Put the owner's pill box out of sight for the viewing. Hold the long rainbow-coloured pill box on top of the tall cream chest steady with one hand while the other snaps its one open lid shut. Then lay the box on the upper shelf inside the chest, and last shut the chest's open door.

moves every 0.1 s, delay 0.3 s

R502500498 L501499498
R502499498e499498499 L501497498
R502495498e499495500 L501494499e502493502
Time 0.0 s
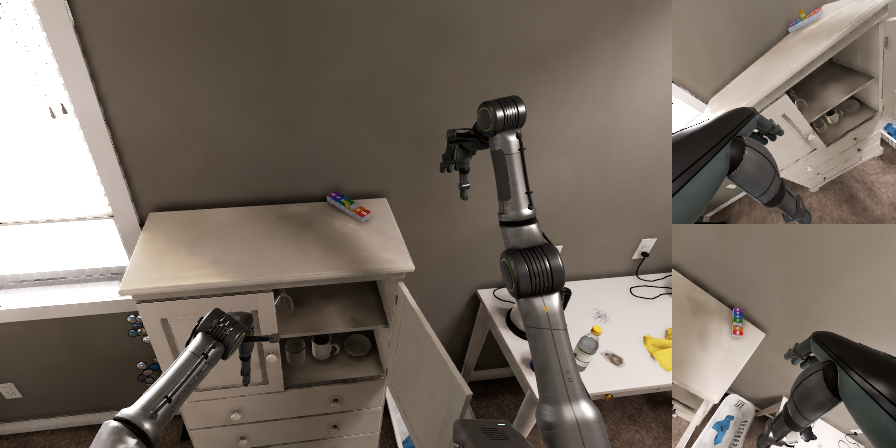C536 R574633481500600500487500599114t518487647i525624648m505625649r485625645l467623622e601644407 L445708402500600500513500401114t518513647i525376648m505376649r485375645l467377622e420651294

R502489497e499491501 L501488499e502487502
R502483498e499484500 L502483499e502481502
R502478498e499477500 L502476498e502475502
R502472498e498466491 L502471498e503471502
R502466498e497451476 L501465498e505467501
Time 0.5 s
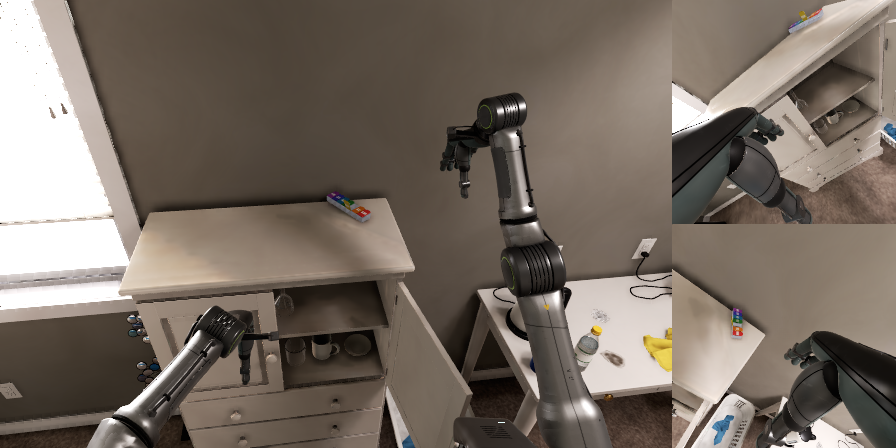C536 R574630481500600500487500599114t518487647i525624648m505625649r485625645l467623622e601641407 L445705402500600500513500401114t518513647i525376648m505376649r485375645l467377622e420649294

R502464497e497450476 L501464498e506465501
R502466497e498459486 L501466498e504466502
R503468498e499467495 L502467498e503467502
R502470500e499471500 L502469500e502468502
R502469500e499470500 L502468500e502468502
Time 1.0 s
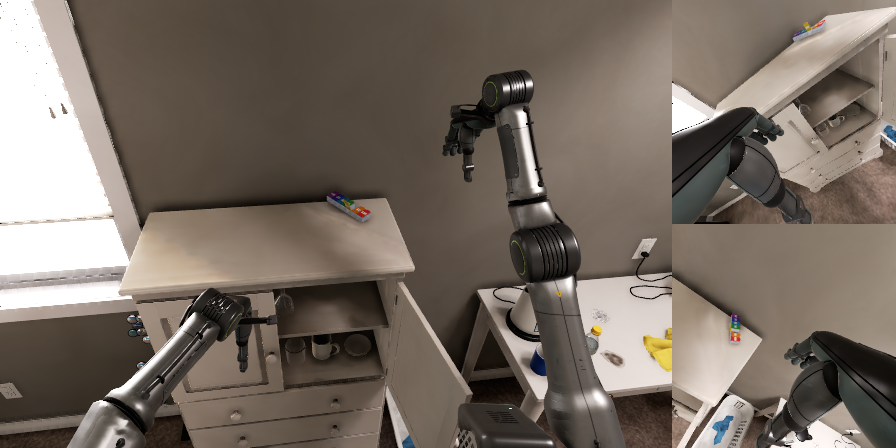C536 R574617480500600500487500599114t518487647i525624648m505625649r485625645l467623622e600624401 L445692402500600500513500401114t518513647i525376648m505376649r485375645l467377622e421636294

R502469499e499471500 L501468499e501469502
R502468497e499471500 L501468498e501469502
R502469497e499471501 L501469497e501469502
R502470497e499472502 L502469498e501468502
R502471498e500473503 L502470498e502468502
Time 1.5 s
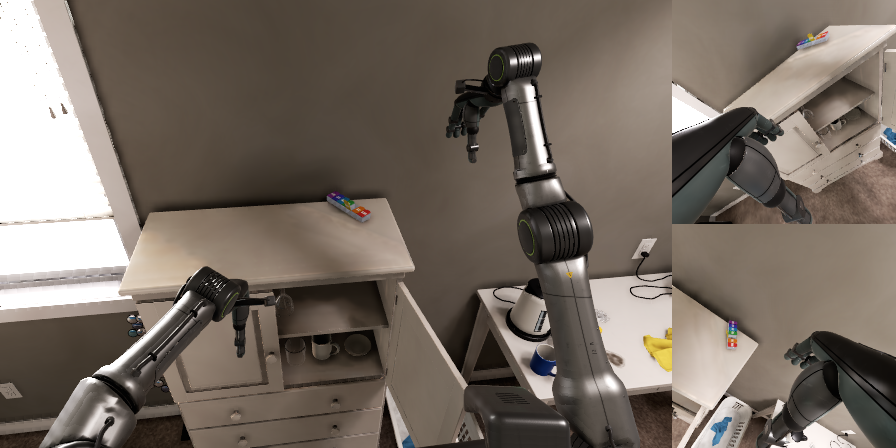C536 R574605481500600500487500599114t518487647i525624648m505625649r485625645l467623622e600612400 L445679402500600500513500401114t518513647i525376648m505376649r485375645l467377622e421624294

R503470499e500472502 L502469499e502468502
R503469499e500471501 L501468499e502468502
R503469498e500470500 L501468499e502468502
R502470497e499472502 L501469498e501468502
R502469497e499471501 L502468498e502468502
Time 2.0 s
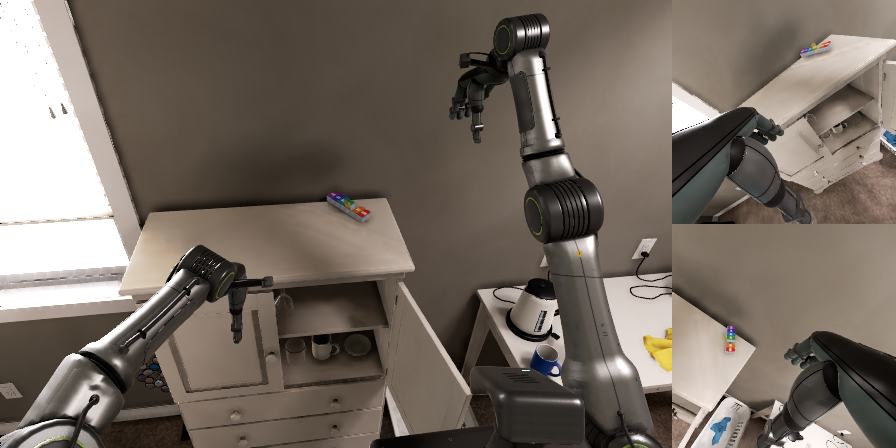C536 R574592481500600500487500599114t518487647i525624648m505625649r485625645l467623622e600599401 L445667402500600500513500401114t518513647i525376648m505376649r485375645l467377622e421611294

R502470497e499472502 L502469498e502468502
R502471498e499474504 L502470498e501468502
R503474498e501487520 L502473498e499471503
R503479498e502497526 L502478499e497475503
R503486498e501499520 L501484499e499482503
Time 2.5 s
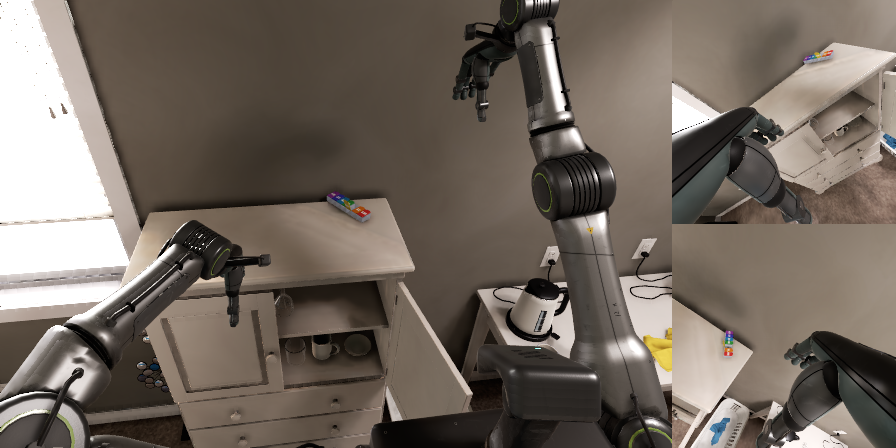C536 R574580481500600500487500599114t518487647i525624648m505625649r485625645l467623622e600587401 L445655402500600500513500401114t518513647i525376648m505376649r485375645l467377622e421599294

Re500498509
hold
R502499496
hold
hold
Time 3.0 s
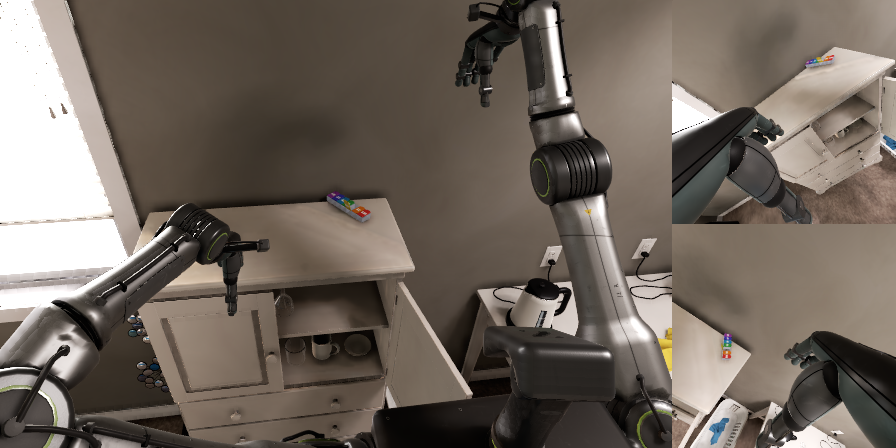C536 R574574481500600500487500599114t518487647i525624648m505625649r485625645l467623622e601586408 L445649403500600500513500401114t518513647i525376648m505376649r485375645l467377622e419593294

hold
hold
R500505502500501500500t500503501i500497501m500497500r500497500l500498501 L499502503501501498500t500497501i500503501m500503500r500503500l500502501
R496510506500502500500t500506501i500494501m500493500r500493500l500495503 L494506506502503496500t500494501i500506501m500507500r500507500l500505503
R490518511499503501500t500509501i500491501m500490500r500491500l500493504 L488512513504505492500t500491501i500509501m500510500r500510500l500507504
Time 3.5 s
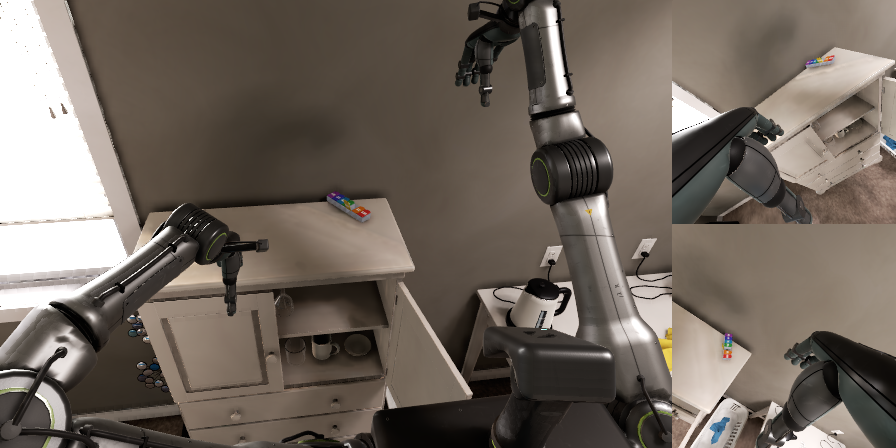C536 R574574481500600500487500599114t518487647i525624648m505625649r485625645l467623622e601585407 L445649402500600500513500401114t518513647i525376648m505376649r485375645l467377622e419593294

R486524515499505501500t500511500i500490500m500489500r500490500l500493503 L482517518505507490500t500489500i500510500m500511500r500511500l500507503
R485526516499505501500t500511500i500490500m500489500r500489500l501493503 L481519521506507489500t500489500i500510500m500511500r500511500l501507503
R487525516499505500500t500511500i500490500m500489500r500489500l500493503 L482518522506507490500t500490500i500510500m500511500r500511500l500507503
R490523515499504500500t500510500i500490500m500489500r500489500l500494502 L486517521506506491500t500490500i500510500m500511500r500510500l500506502
R493522512500504501500t500511500i500490500m500489500r500489500l500493501 L488515519506505492500t500489500i500510500m500511500r500510500l500507501e469557520
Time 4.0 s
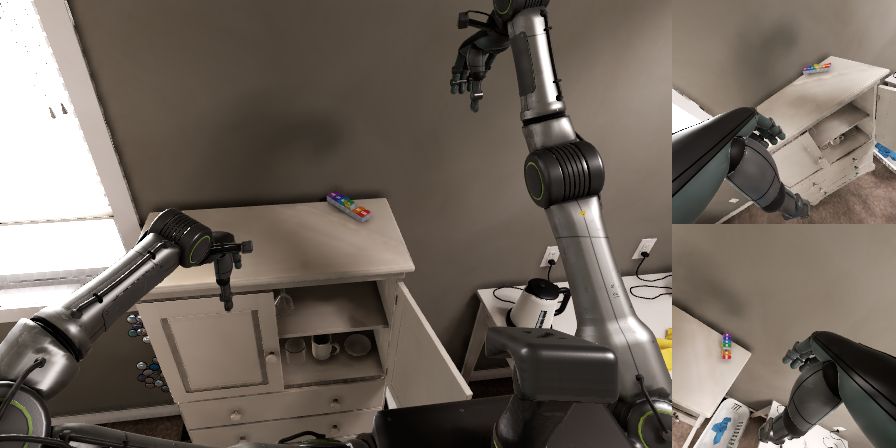C536 R570581486499600499492501600093t518501648i525611650m505611649r485612645l467611628e598590411 L441654408511599504506503400093t518499648i525389650m505389649r485388645l467389628e405609300

R495521510500504501500t500511500i500490500m500489500r500489500l500491500 L491514517507505493500t500489500i500510500m500511500r500511500l500509500e465569527
R493521510500504501500t500503500i500497500m500495500r500495500l500496500 L492513519506504494500t500492500i500503500m500505500r500505500l500504500
R491520510500504501500t500502500i500496500m500496500r500496500l500496500 L492514520506504494500t500498500i500504500m500504500r500504500l500504500
R490520510500504500500t500499500i500499500m500499500l500497500 L492515521505503495500t500502500i500501500m500501500l500503500
R491520510500504500500t500507499i500495499m500498499 L493515521505503495500t500496499i500505499m500502499
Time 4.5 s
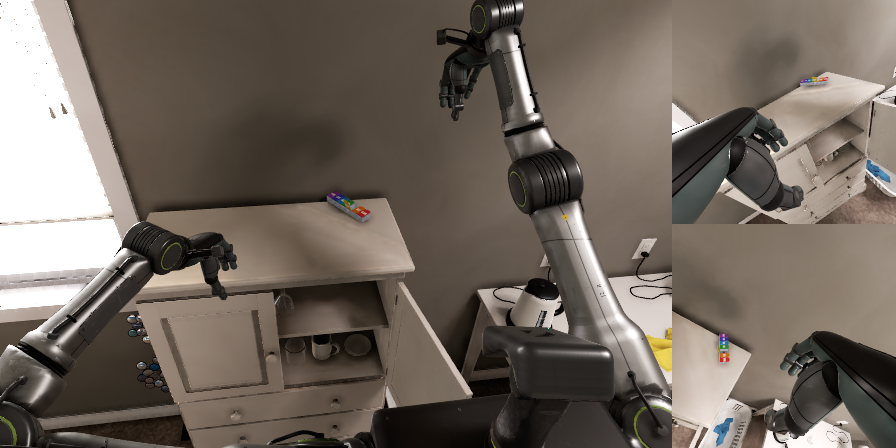C536 R566590492499600498498502600062t518515648i525596650m505595649r485596645l467600630e595596415 L436660418524597511499511401062t518484648i525404650m505405649r485404645l467400630e391633309

R492522510500504501500t500501500i500498500m500499500l500499500 L495514524506503495500t500498500i500502500m500501500l500501500
R490528512500505501500t500503500i500498500m500499500 L495515530507503494500t500494500i500504500m500502500
R488533515501506502500t500499500i500501500m500500501 L495518538507503494500t500501500i500499500m500500501
R484540520501507502500 L495520548508503493500t500501500m500499500
R481545522501507502500 L495522556508503493500
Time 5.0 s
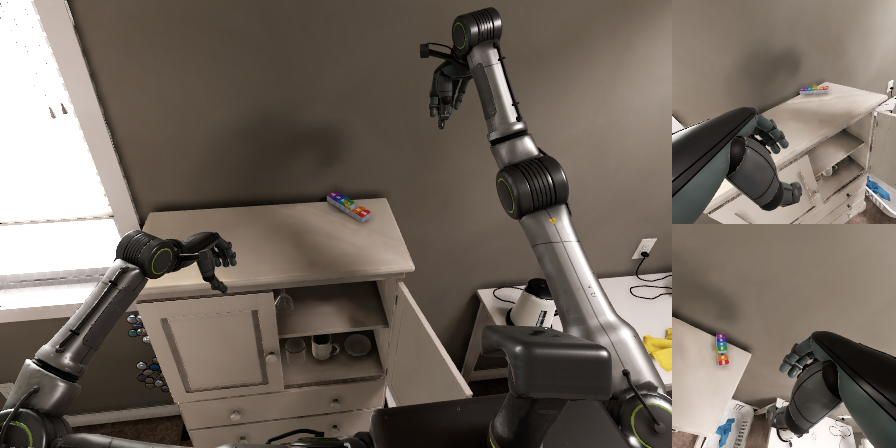C536 R561598498498600498504502600058t518517648i525593649m505593649r485594645l467597630e592602419 L433666429532593516496519402057t518481648i525407649m505407649r485405645l467403630e386655321

R479549523501508502500 L497521561507502494500
R480551522501509502500 L501519564506502495500
R480552521502509503500 L506516566505501496500
R481552520502509503500 L510513567504501497500
R481554519503509504500 L514511567
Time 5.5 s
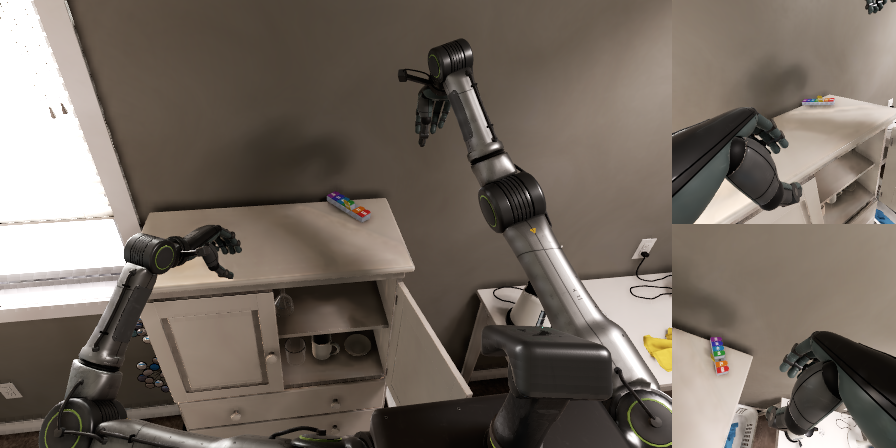C536 R553617508495600499514501599058t518517648i525594649m505593650r485594645l468597630e587616425 L432675452542588523494528404058t518482648i525406649m505406649r485405645l467403630e391684346

R481555518503509504500 L517509567502500499500
R480556518504509504500 L520507567501500500500
R480556517504510504500 L522505567500500500500
R481556516505510505500 L525502566498500501500
R481556514506510506500 L529501565497500502500
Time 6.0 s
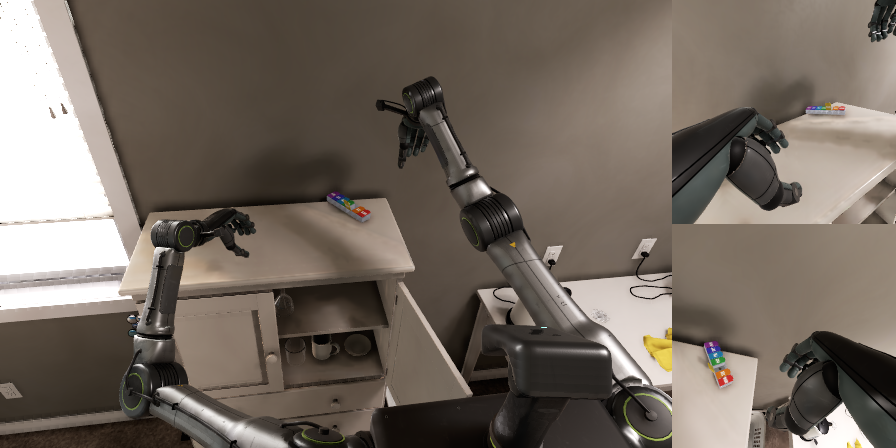C536 R544638518491600504527499596058t518517648i525594649m505593650r485594645l468597630e582633430 L438680480547585525494531405058t518482648i525406649m505406649r485405645l467403630e408697376

R482556513506510507500 L533500563496500504500
R483555513507510507500 L536499561494500505500
R485553512507510507500 L538498557493500506500
R486550510507510508500 L538498553493499507500
R487546508507509508500 L536500545492499508500
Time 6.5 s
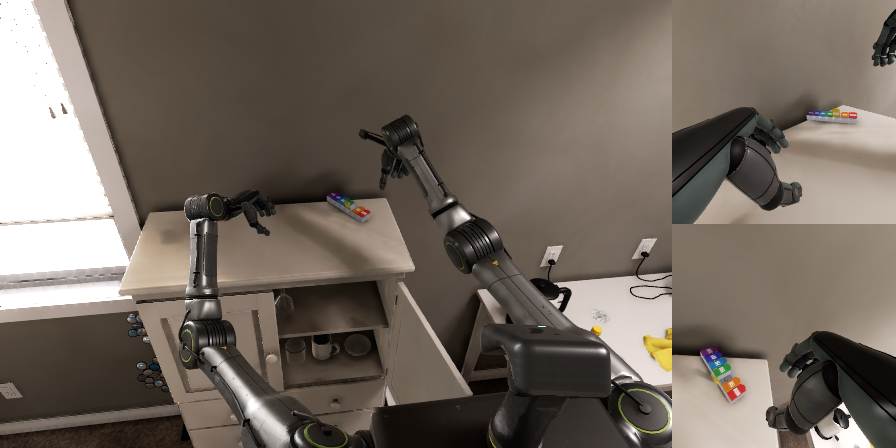C536 R535661526485598513541494591058t518517648i525594649m505593650r485594645l468597630e577652431 L450682506545587519492526404058t518482648i525406649m505406649r485405645l467403630e431690402

R489541507507508507500 L533501538492498509500
R492534505506507506500 L529501530492498509500
R494526503505506506500 L522502520494498509500
R497518501504505504500 L516501511496498507500
L508501503498498505500
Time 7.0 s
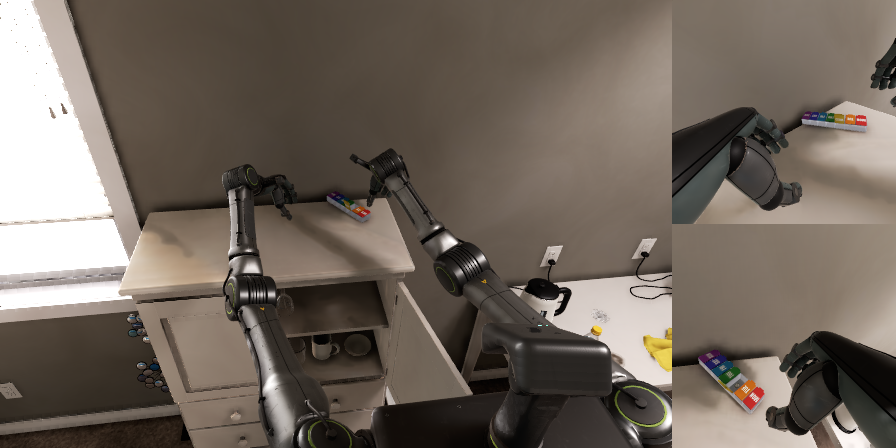C536 R529680532478594525553490584058t518517648i525594649m505593650r485594645l468597630e574668430 L464683525537593509490513401058t518482648i525406649m505406649r485405645l467403630e453671417

hold
R501500497
L501498497
hold
hold
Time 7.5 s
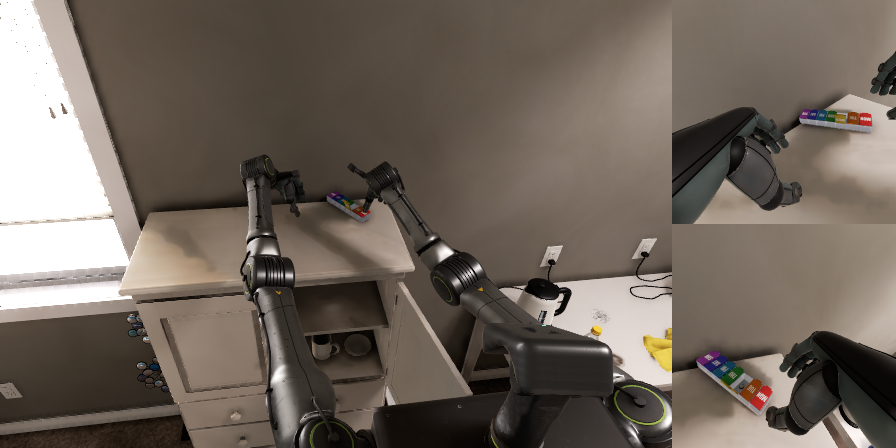C536 R528685533476593529557489582058t518517648i525594649m505593650r485594645l468597630e573673430 L468684528530595505491508401058t518482648i525406649m505406649r485405645l467403630e460664420

hold
hold
hold
R503499496
R504498495
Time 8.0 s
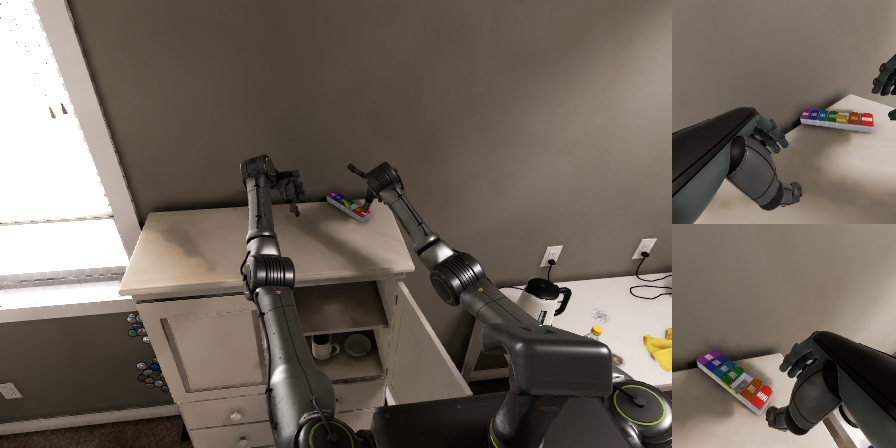C536 R528685533476593529557489582058t518517648i525594649m505593650r485594645l468597630e573673430 L468684528530595506491509401058t518482648i525406649m505406649r485405645l467403630e460664420

hold
hold
hold
hold
R498505501500500501500
R494510504501501501500
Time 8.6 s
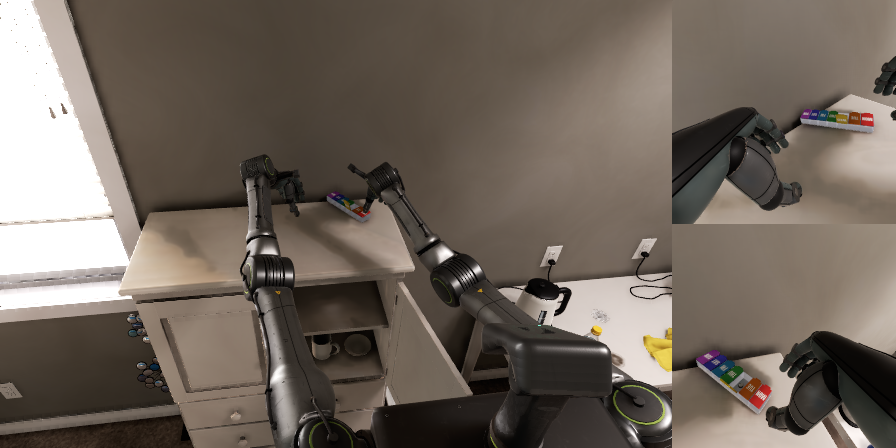C536 R529684532476593529557489582058t518517648i525594649m505593650r485594645l468597630e573674430 L468684528530595506491509401058t518482648i525406649m505406649r485405645l467403630e460664420

R491515506
R490516507501502501500
R490515506
R491515506501502502500
R494517503
